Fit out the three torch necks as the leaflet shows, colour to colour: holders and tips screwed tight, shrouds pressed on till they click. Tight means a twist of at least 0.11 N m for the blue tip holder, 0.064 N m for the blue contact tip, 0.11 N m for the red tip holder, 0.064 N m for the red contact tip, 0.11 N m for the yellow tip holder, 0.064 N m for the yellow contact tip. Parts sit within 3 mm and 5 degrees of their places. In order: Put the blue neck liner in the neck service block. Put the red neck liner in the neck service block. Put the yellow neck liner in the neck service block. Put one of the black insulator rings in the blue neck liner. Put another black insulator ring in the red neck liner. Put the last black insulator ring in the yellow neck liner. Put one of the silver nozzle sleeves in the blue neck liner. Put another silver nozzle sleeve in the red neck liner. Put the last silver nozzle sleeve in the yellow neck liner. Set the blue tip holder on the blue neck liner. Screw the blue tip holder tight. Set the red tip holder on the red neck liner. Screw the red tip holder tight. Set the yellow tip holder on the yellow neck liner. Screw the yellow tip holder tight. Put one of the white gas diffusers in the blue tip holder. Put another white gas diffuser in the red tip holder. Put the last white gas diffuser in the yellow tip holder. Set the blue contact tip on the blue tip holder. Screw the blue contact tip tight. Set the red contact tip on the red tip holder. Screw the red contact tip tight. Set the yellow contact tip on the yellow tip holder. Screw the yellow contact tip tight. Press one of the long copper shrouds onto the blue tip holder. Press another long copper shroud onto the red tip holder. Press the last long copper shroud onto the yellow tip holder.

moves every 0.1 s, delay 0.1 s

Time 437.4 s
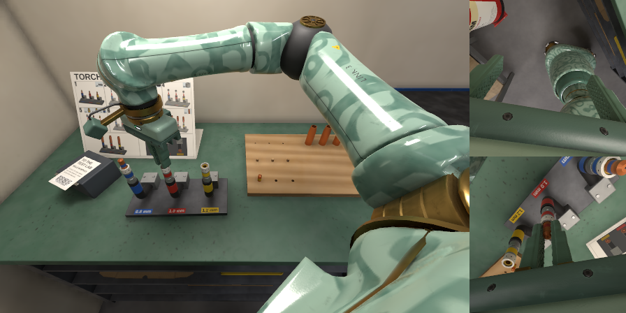C544 R462580329498600500415499553011e535523342 L402557239500600500576500565110e390514169 E460544

R502500500499555499500
R502500500499555499500
R502500500500554499500
R503500500500555499500
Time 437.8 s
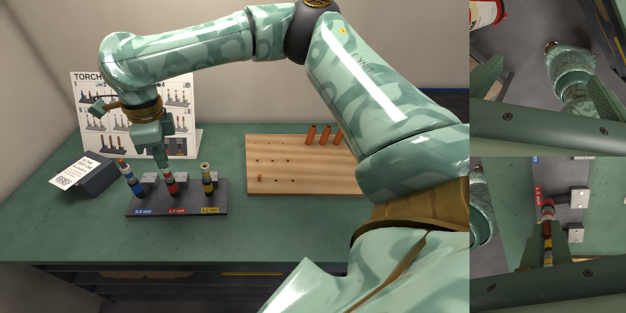C544 R462580329498600499488501599011e535516340 L402557239500600500576500565110e390514169 E460544

R503500500500554499500
R503500500500554499500
R503500500500554499500
R503500500500555499500e496486492
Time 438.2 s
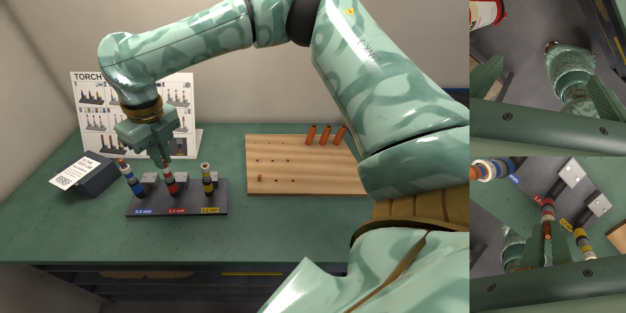C544 R462580329498600500554501584011e534509337 L402557239500600500576500565110e390514169 E460544

R503500500500555499500e499495497
R501500500500495500500e500500500
Re501501501
hold
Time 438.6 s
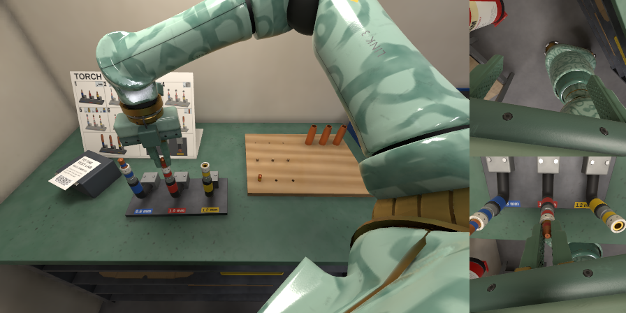C544 R463580329498600499592502539011e533505335 L402557239500600500576500565110e390514169 E460544

hold
hold
R501500500500521500500e500500500
R501500500500542500500e500500500
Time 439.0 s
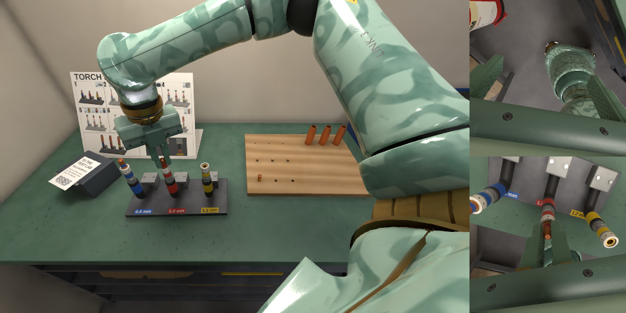C544 R462581329498600499586502552011e533506335 L402557239500600500576500565110e390514169 E460544

R501500500500552500500e500500500
R501499500499549500500e500500500
R501499500499532500500
hold
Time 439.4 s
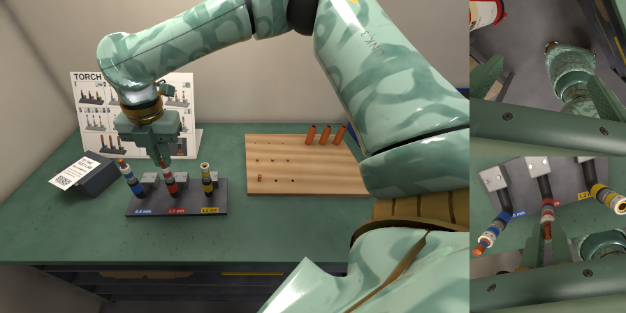C544 R462581329498600499599502489011e533505335 L402557239500600500576500565110e390514169 E460544

R501499499
hold
R501499499500500500511
hold
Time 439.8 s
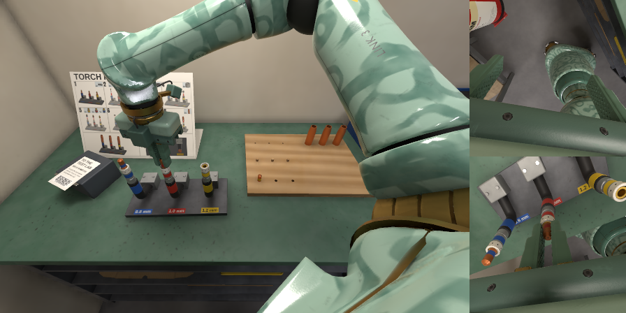C544 R462581329498600499598502478011e533505335 L402557239500600500576500565110e390514169 E460544

hold
hold
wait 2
R501493500
R502486500
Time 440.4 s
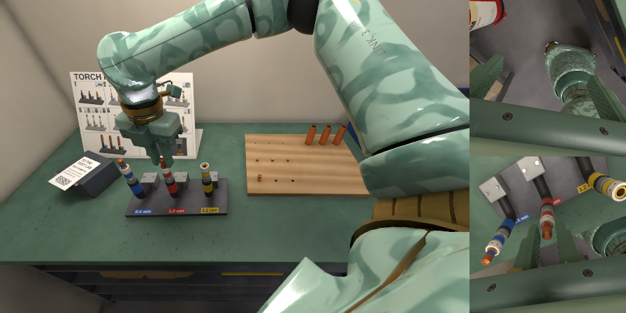C544 R462580329498600499598502478022e533505335 L402557239500600500576500565110e390514169 E460544

R510479503500498500500
R521479507500495499500
R535493512500489499500
R546510515500484500503
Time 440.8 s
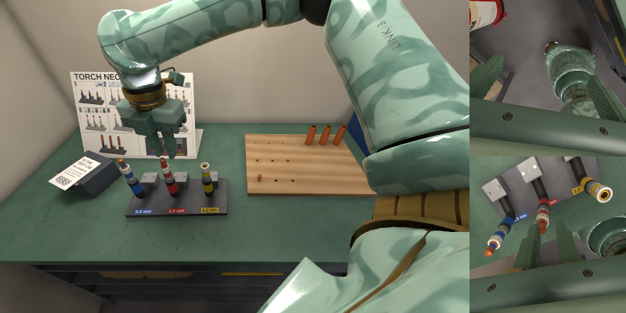C544 R467573330498600499598502482022e538502335 L402557239500600500576500565110e390514169 E460544

R550523517500481500500
R548529516500481499500
R546532515500481498500
R544533515500481499500
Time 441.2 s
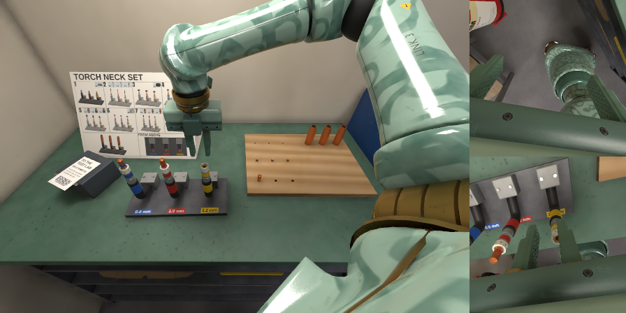C544 R485581337498600499600502507025e557510340 L402557239500600500576500565110e389514169 E460544

R544534515500481499500
R545534515500481499500
R545534514500481499500
R544534514500482499500
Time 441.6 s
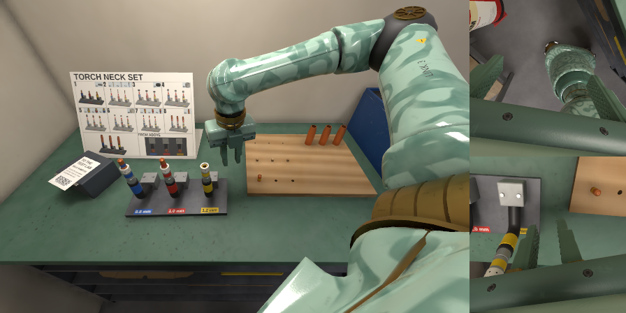C544 R504595344499600499594501534025e575523341 L402557239500600500576500565110e390514169 E460544

R539532513501488499500
R534528511501494499500e529523489
R523521508e519518492
R514514505500500500500
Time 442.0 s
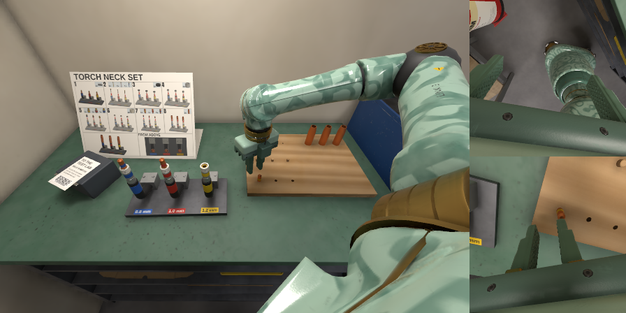C544 R520609350500600500586500550025e589534337 L402557239500600500576500565110e390514169 E460544

R506507502
hold
hold
hold
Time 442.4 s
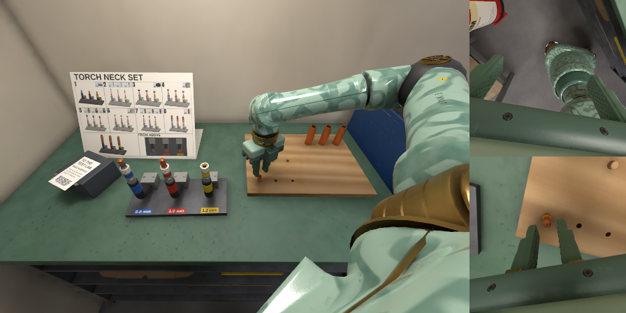C544 R524613351500600500586500550025e592537336 L402557239500600500576500565110e390514169 E460544

hold
hold
R499499500
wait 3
R500503499
R500507499
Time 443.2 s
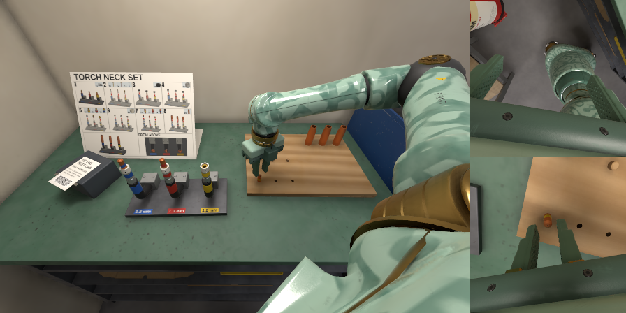C544 R524613351500600500586500550025e591537336 L402557239500600500576500565110e390514169 E460544

R501512499
R501515499
R501514499
R500510500
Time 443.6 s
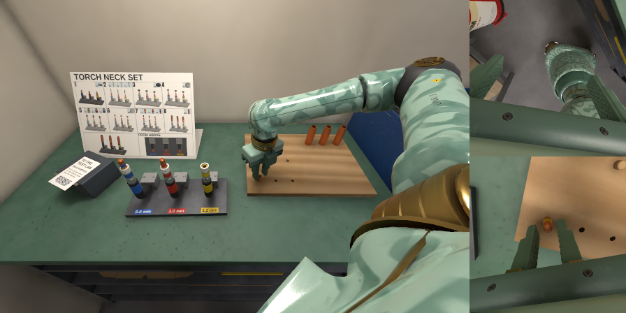C544 R524617351500600500586500550025e591538336 L402557239500600500576500565110e390514169 E460544

hold
hold
hold
R500500499500500500475
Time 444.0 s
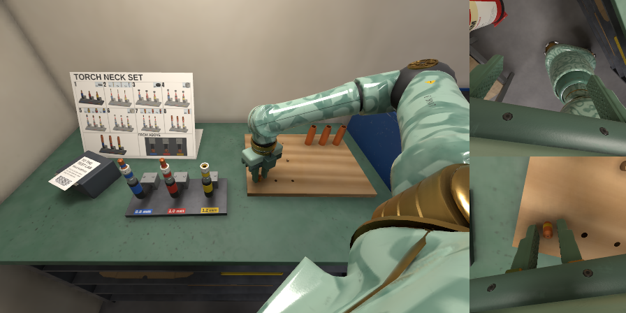C544 R524620351500600500586500550025e590539337 L402557239500600500576500565110e390514169 E460544

hold
hold
hold
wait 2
R500493500
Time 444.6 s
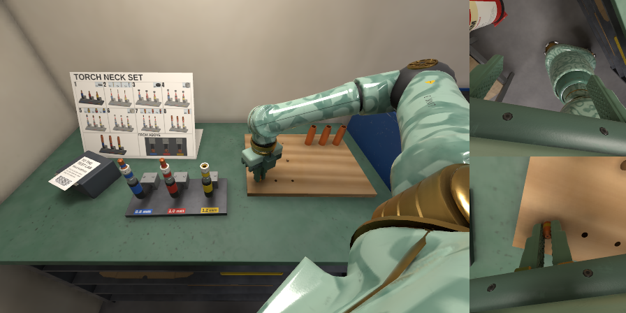C544 R524620351500600500586500550011e590539337 L402557239500600500576500565110e390514169 E460544

R500486500
R499477499500497500500
R498471498500492500500
R493470496500487500500
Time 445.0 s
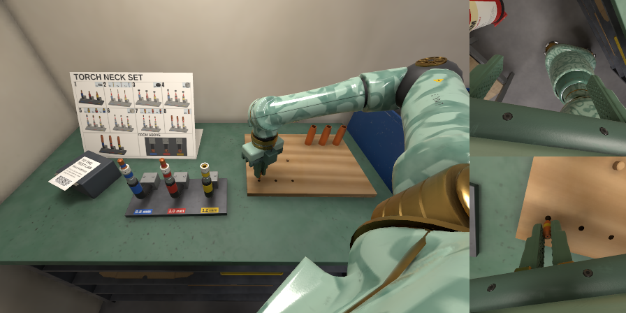C544 R523613351500600500585500553011e591538336 L402557239500600500576500565110e390514169 E460544

R487473493500483500500
R483476490500481500500
R480478489499481500500
R480479488499481500500
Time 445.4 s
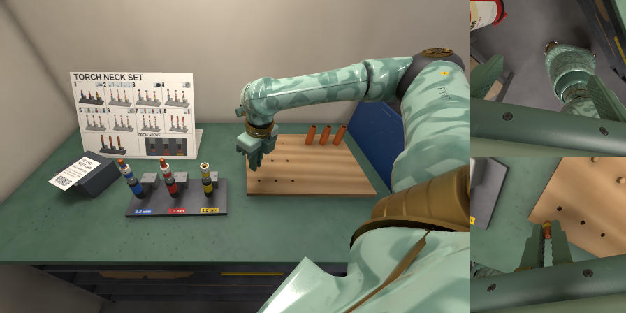C544 R519603348500600501572500570011e590534337 L402557239500600500576500565110e390514169 E460544

R479479489500480500500e483486507
R480479489500480500500e483485506
R480478488500480500500
R480478488499481501500
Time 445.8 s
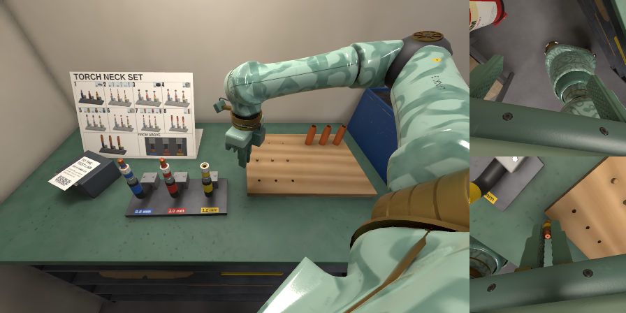C544 R510593343500600500546500589011e583529339 L402557239500600500576500565110e390514169 E460544

R479479488499481501500
R479479489500481500500
R480479489500480500500
R480479489500480500500
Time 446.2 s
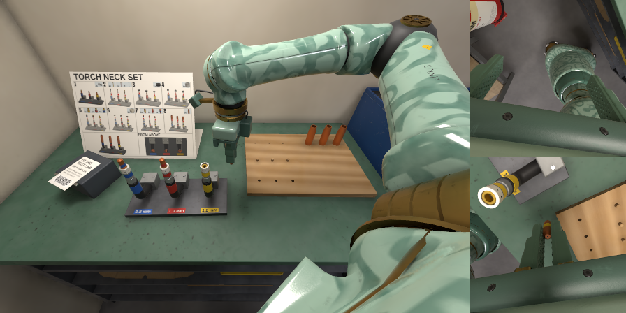C544 R502586338499600500523500597011e575524341 L402557239500600500576500565110e390514169 E460544

R480480488500482501500
R477481487500486501500
R475483486500491500500
R478491488
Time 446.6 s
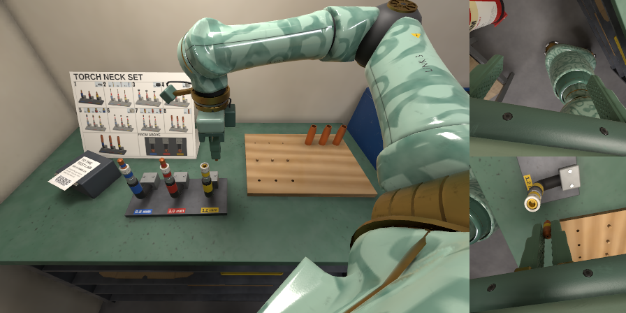C544 R492576333499600500496500600011e566519342 L402557239500600500576500565110e390514169 E460544

R485499491
R493502495499500501500
hold
hold
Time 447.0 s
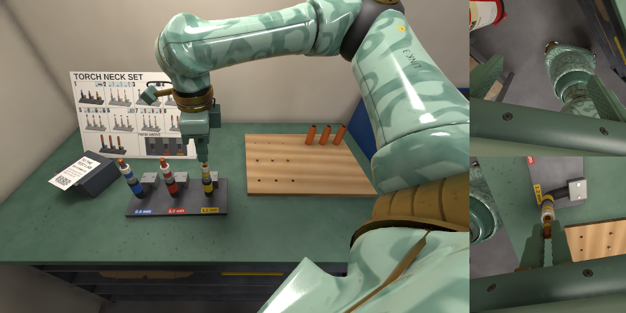C544 R486575329499600499494501600011e558517342 L402557239500600500576500565110e390514169 E460544

hold
hold
R500501500
R500502500
R500504500
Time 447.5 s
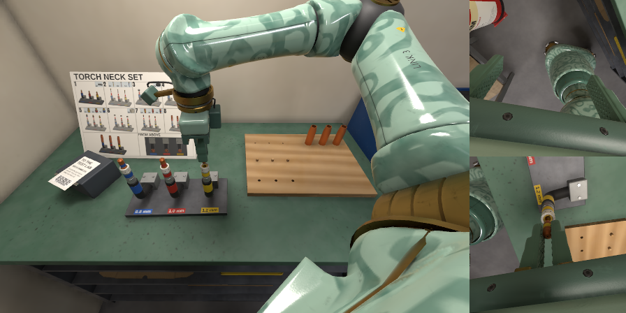C544 R486576329499600499494501600011e558517342 L402557239500600500576500565110e390514169 E460544

R500506500
R501505500
R501504499
hold
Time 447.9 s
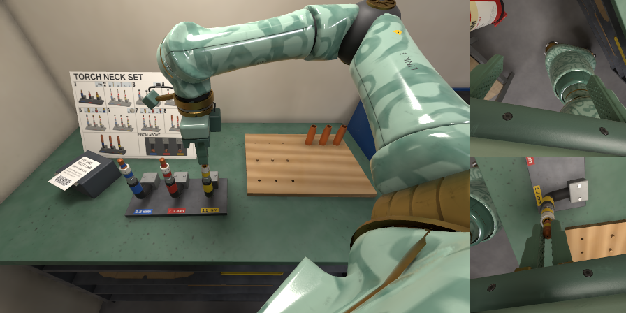C544 R486578330499600499494501600011e558518343 L402557239500600500576500565110e390514169 E460544

R500501499
R500500500
hold
R500501500
hold
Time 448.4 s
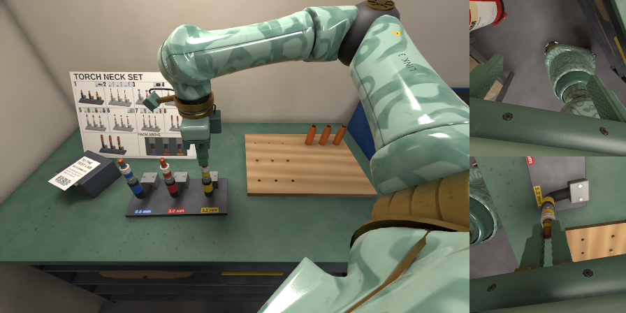C544 R486579329499600499494501600011e558519343 L402557239500600500576500565110e390514169 E460544

R500501500
hold
hold
hold
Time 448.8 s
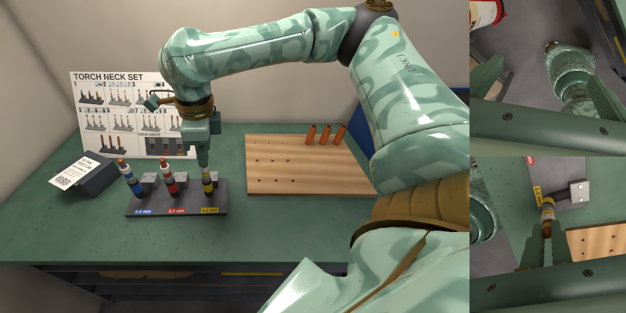C544 R486579329499600499494501600011e558519343 L402557239500600500576500565110e390514169 E460544

R501500500
R501501500501503500500
R501501500500520500500
R501501500500539500500
R501501499500550500500
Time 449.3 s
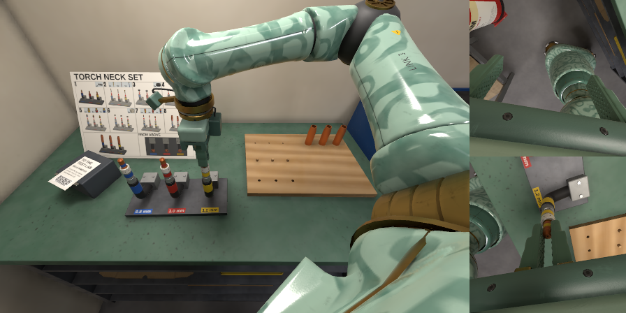C544 R486579330499600499513501599011e558518343 L402557239500600500576500565110e390514169 E460544

R501501499500549500500
R501501500500538499500
R501501500500525499500
R501501500500519500500
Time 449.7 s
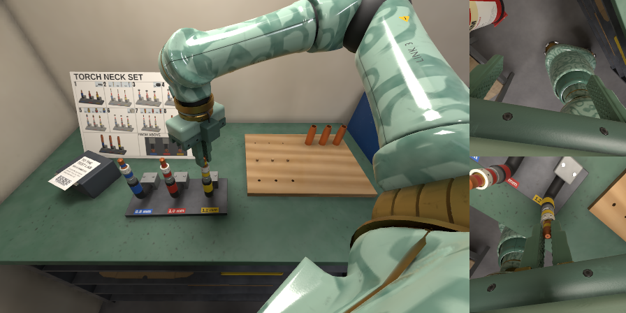C544 R486579330499600500567501574011e558513341 L402557239500600500576500565110e390514169 E460544

R501501500500517500500
R501501500500517500500
R501501500500519500500
R501501500500530499500e498487495
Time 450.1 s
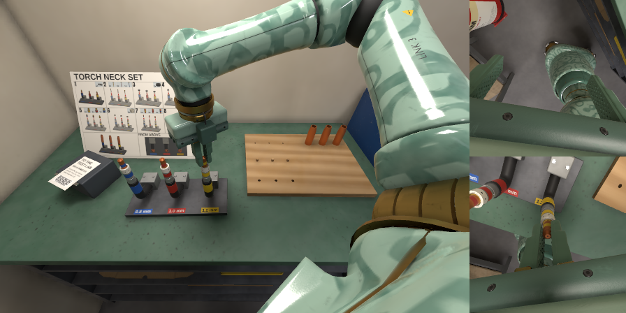C544 R486579330499600500582501557011e557511340 L402557239500600500576500565110e390514169 E460544

R501501499499543499500
R501501499500550499500e497488495
R501501500500552500500
R502501500500551500500e498490495
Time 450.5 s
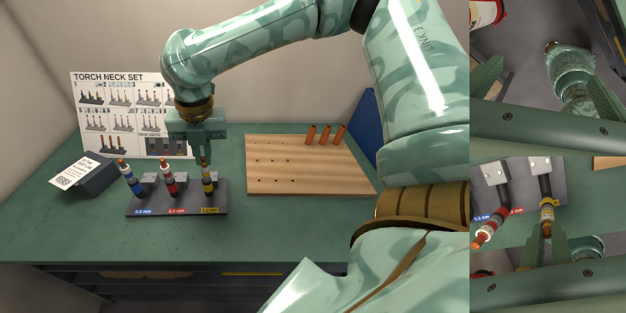C544 R486580330499600500600501496011e556506338 L402557239500600500576500565110e390514169 E460544

R502501499500548499500
R501501499500530499500
R501501499499512500500
hold
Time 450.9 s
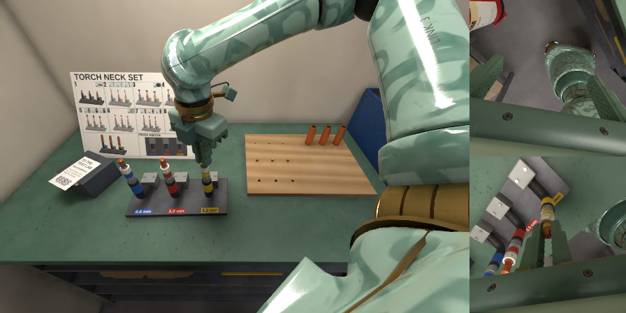C544 R486580330499600500583501444011e555501336 L402557239500600500576500565110e390514169 E460544

hold
R500500500500500500500
hold
hold
hold
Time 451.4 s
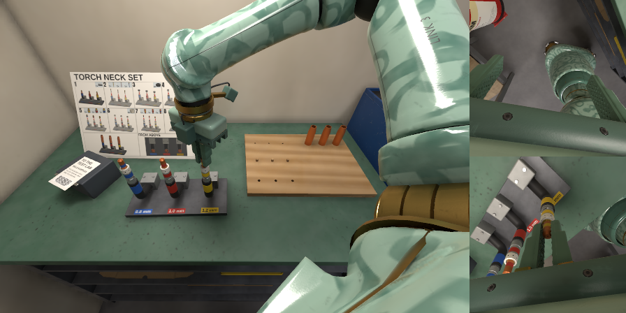C544 R486580330498600499582501443011e555501336 L402557239500600500576500565110e390514169 E460544

R500500500500500500500
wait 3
R500500500500496500510
R501500500500477500500
R502500499500457500500
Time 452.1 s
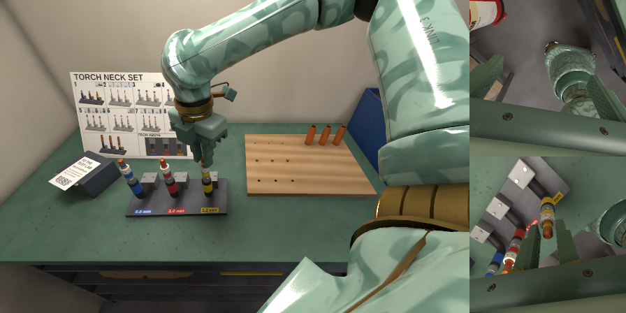C544 R486580330499600499585501448021e555502336 L402557239500600500576500565110e390514169 E460544

R502501499500447500500
R500500500500444500500
R500500500500445500500
R500500500500445500500
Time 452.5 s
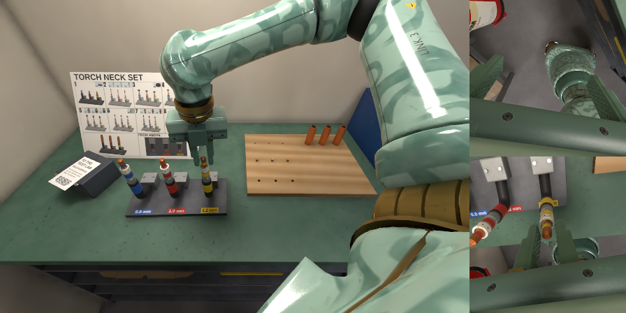C544 R486580330499600499598501522021e557508339 L402557239500600500576500565110e390514169 E460544

R500500499500445501500
R500500500500445501500
R500500500500446500500
R500500500500445500500
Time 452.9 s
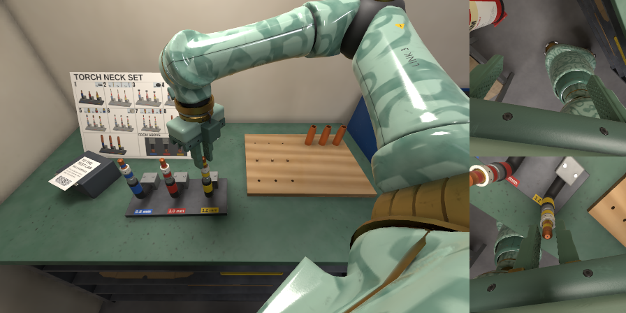C544 R486580330499600499561501579021e558516342 L402557239500600500576500565110e390514169 E460544

R500500499500445500500
R501500499500445500500
R500499499500445500500
R500500500500445501500
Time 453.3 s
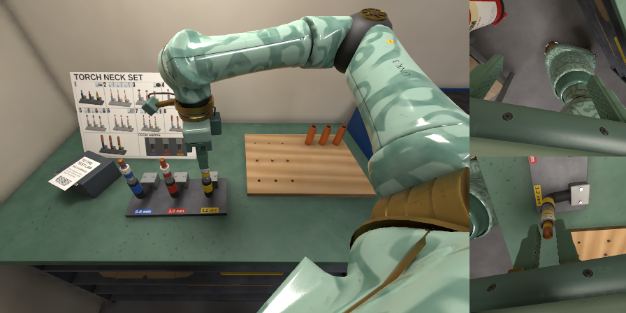C544 R486580330499600499486501599021e558522344 L402557239500600500576500565110e390514169 E460544

R500500500500445501500
R501500500501445500500
R500499499501445500500
R500500499500445500500
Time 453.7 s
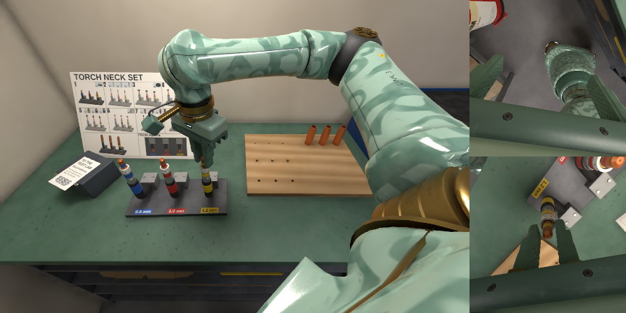C544 R486580330499600499414499550021e558529345 L402557239500600500576500565110e390514169 E460544

R500500500500445500500
R500500500500445500500
R500499499500445501500
R500500499500445501500
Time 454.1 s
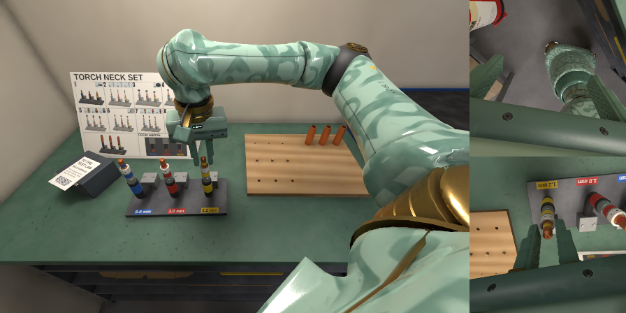C544 R486580330499600499404499473021e557535346 L402557239500600500576500565110e390514169 E460544

R501500500501445500500
R500500500501444500500
R500499500500445500500
R500500500500445500500
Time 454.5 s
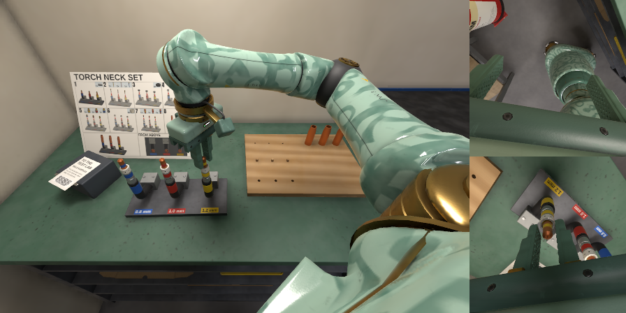C544 R486580329499600499453499412021e556541346 L402557239500600500576500565110e390514169 E460544

R500500500500445500500
R500500499500445500500
R500499499500446500500e497510499
R501499500500448500500
